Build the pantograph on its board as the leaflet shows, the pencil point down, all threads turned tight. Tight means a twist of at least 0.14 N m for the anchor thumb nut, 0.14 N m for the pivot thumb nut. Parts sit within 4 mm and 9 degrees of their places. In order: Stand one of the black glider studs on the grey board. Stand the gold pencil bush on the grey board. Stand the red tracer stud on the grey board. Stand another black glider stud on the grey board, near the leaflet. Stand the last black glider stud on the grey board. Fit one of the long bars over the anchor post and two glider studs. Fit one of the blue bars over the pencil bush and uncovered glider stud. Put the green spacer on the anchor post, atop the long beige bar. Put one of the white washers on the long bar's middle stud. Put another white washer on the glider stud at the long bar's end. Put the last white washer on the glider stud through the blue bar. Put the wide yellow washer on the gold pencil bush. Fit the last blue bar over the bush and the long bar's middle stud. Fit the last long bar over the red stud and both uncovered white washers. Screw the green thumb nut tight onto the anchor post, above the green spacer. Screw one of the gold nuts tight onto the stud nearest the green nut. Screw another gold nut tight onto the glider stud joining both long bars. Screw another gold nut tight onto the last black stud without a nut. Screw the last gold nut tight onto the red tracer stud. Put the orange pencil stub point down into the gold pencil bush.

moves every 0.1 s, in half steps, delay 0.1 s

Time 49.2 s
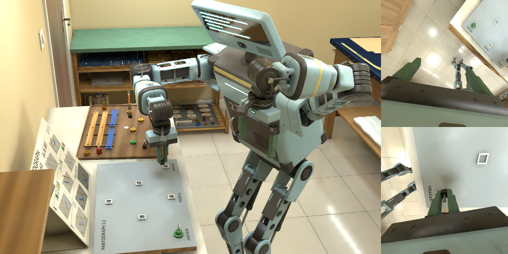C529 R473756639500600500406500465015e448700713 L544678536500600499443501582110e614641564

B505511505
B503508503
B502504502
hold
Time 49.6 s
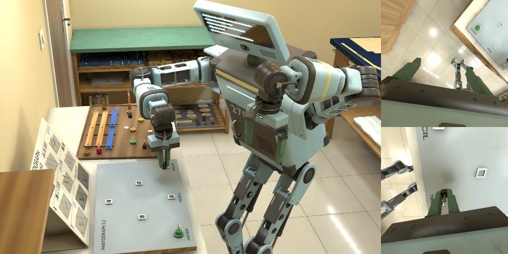C529 R475756632500600500407501463015e449700706 L547678530500600499442501581110e617641559

R499500502
hold
hold
hold
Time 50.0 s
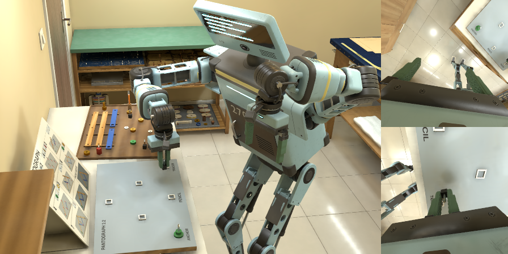C529 R474756632500600500407500463015e449700705 L547678530500600499442501581110e617641559

R487484493500504500500
R467468483500510500500
R440472468500518500500
R419486454500522500500
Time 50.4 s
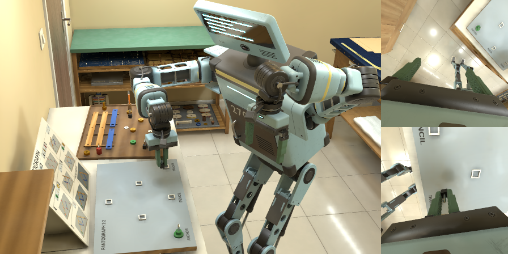C529 R471753630500600500406500466015e449698704 L547678530500600499442501581110e617641559

R415500453499524502500
R426510460499522502500
R451520473499514502500
R474524487499508502500e505504489
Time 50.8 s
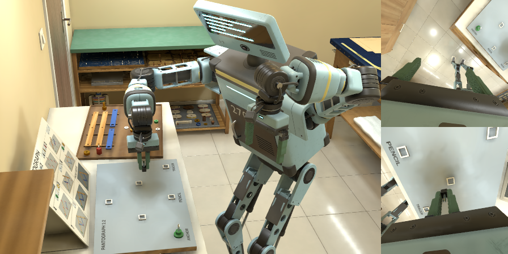C529 R455752620501600500402501483015e451698698 L547678530500600499442501581110e617641559

R491518495
hold
hold
hold
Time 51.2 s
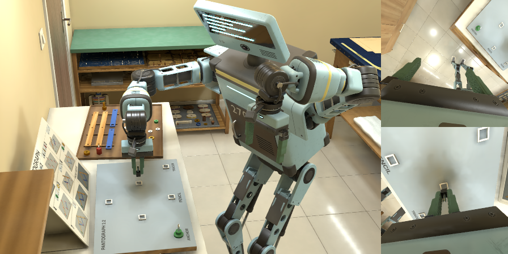C529 R451756619500600500401500486015e452699696 L547678530500600499442501581110e617641559

R500514500501500502500
R500528500504500507500
R500530500509500513500
R498524499510500515500
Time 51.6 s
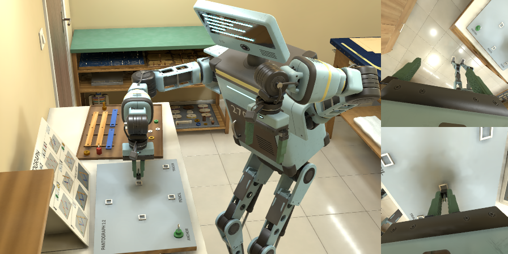C529 R451760619496600502401497486015e452700695 L547678530500600499442501581110e617641559

R498518499512500516500
R499514502512500516500
R501508498508500510500
R501504496
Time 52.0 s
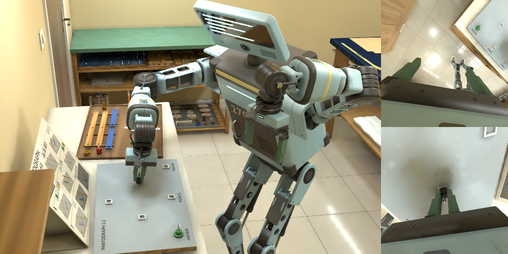C529 R451763619485598511402487485015e454700690 L547678530500600499442501581110e617641559

R502500494
R503500495
R507500498
R511502499498500499500
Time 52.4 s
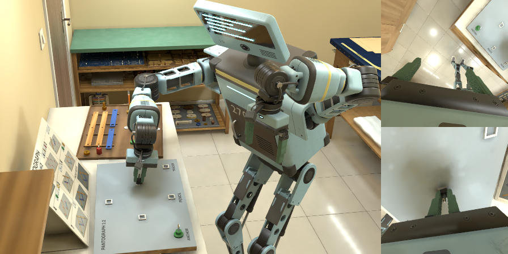C529 R451764618484598512402486486015e455700688 L547678530500600499442501581110e617641559

R506504500492500490500
R500504500484500481500
R499508502481500476500
R498510501485500479500
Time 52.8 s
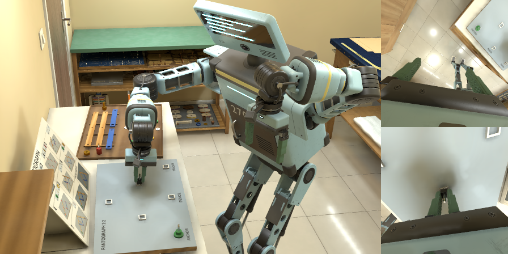C529 R452764618493600505401494487015e454702692 L547678530500600499442501581110e617641559

R498506501492500490500
hold
R500500500500500500500
hold
R500500500500500500510
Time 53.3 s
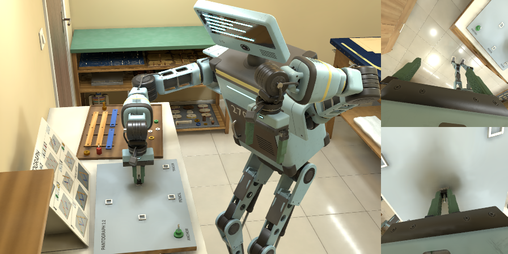C529 R452765618500600500401500487015e452704696 L547678530500600499442501581110e617641559

hold
hold
hold
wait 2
R499478502
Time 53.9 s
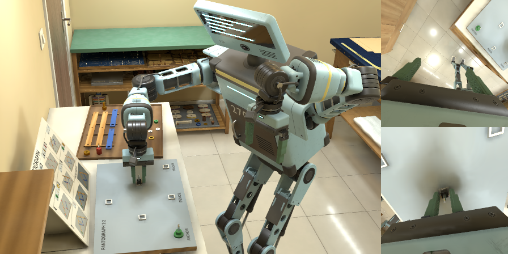C529 R452765618500600500401500487025e452704696 L547678530500600499442501581110e617641559

R497456510498500499503e491472510
R485448540
R474456574500502500500
R465472602500504500500
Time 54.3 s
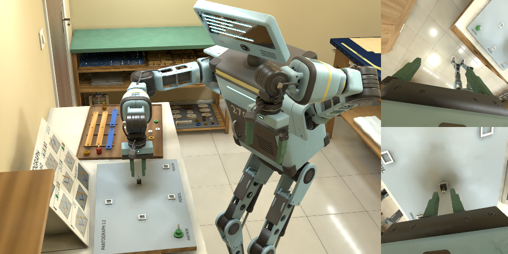C529 R450758622500600499401500486028e450700701 L547678530500600499442501581110e617641559

R461490616501506498500
R459500622501506498500e491494618
R457500621502506501500e500490616
R457498621502508501500e508492612
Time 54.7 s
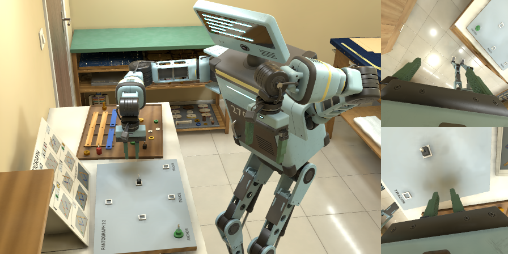C529 R443754643500600499401500490028e447698724 L547678530500600499442501581110e617641559

R459502622502510499500e516498610
R457500621501510498500e524496606
R457500621500510500500
R459502622500510500500
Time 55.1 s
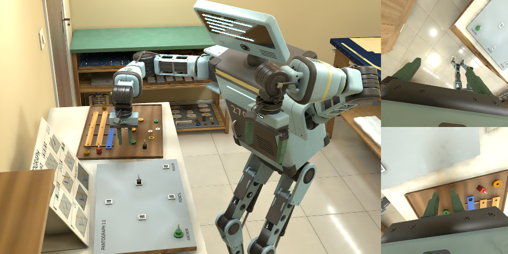C529 R432754672500600499400500497028e450697749 L547678530500600499442501581110e617641559

R459498622500510500500
R459500622502510501500
R457500621502512501500
R457500621502512501500
